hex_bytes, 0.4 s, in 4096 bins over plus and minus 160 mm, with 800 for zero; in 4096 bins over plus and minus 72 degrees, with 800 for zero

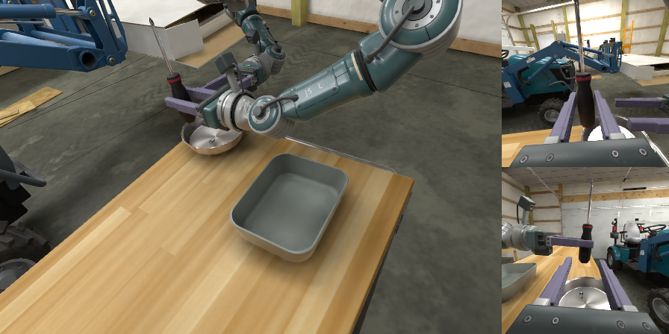R -131 326 579, -62 -11 -78, -78 10 61, 52. L -184 294 525, -79 10 61, 61 0 79, 33. Camera 1395, -9 69 72, 99 14 0

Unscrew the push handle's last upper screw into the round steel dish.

7FE800B0D8008008005A18038088007FC806857FFF
